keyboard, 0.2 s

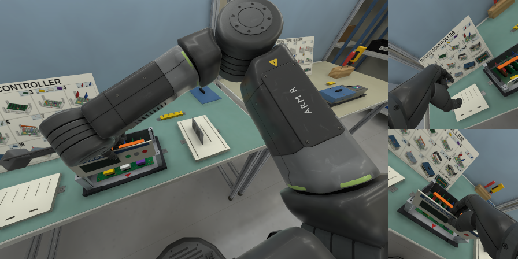R -234 354 248, -1 100 7, -44 -6 90, 0, tips 15 41 124, 23 54 125, 6 53 125, -10 43 56, -22 42 51. L -473 232 174, 0 100 0, 40 0 -92, 30, tips 15 -15 124, 15 -78 126, 6 -44 74, -10 -40 66, -22 -38 59. Base. Camera 504, 2 70 71, 100 -2 0

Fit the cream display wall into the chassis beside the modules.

R> f13 L> x1
